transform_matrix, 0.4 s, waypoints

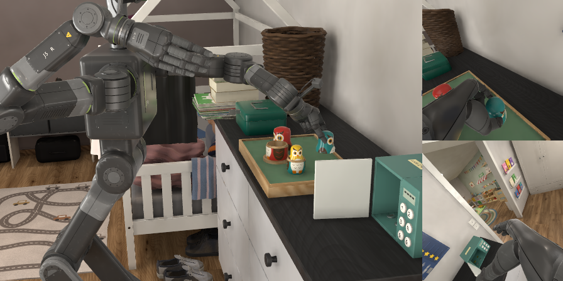R 265 -480 491, 79 48 -38, 49 -87 -9, 96, tips 15 -12 123, 21 106 124, 4 106 125, -13 107 122, -28 104 102. L 613 27 134, 52 -13 -85, -24 -97 0, 25, tips 15 -18 124, 15 -73 125, 6 -45 63, -10 -42 56, -22 -42 51. Camera 386 -1653 675, -7 95 -31, 100 7 -3
right matrix: 0.368 0.487 0.792 0.265 0.115 -0.869 0.481 -0.480 0.923 -0.086 -0.376 0.491; gripper: 0.096; thumb: 0.015 -0.012 0.123; index: 0.021 0.106 0.124; middle: 0.004 0.106 0.125; ring: -0.013 0.107 0.122; little: -0.028 0.104 0.102
left matrix: 0.821 -0.244 0.516 0.613 -0.205 -0.970 -0.131 0.027 0.533 0.002 -0.846 0.134; gripper: 0.025; thumb: 0.015 -0.018 0.124; index: 0.015 -0.073 0.125; middle: 0.006 -0.045 0.063; ring: -0.010 -0.042 0.056; little: -0.022 -0.042 0.051

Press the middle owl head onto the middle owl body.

right matrix: 0.370 0.485 0.792 0.264 0.114 -0.870 0.479 -0.481 0.922 -0.087 -0.378 0.491
left matrix: 0.613 -0.692 0.380 0.560 -0.588 -0.722 -0.365 -0.003 0.527 0.000 -0.850 0.189; gripper: 0.010; thumb: 0.019 -0.061 0.108; index: 0.022 -0.031 0.107; little: -0.021 -0.041 0.052
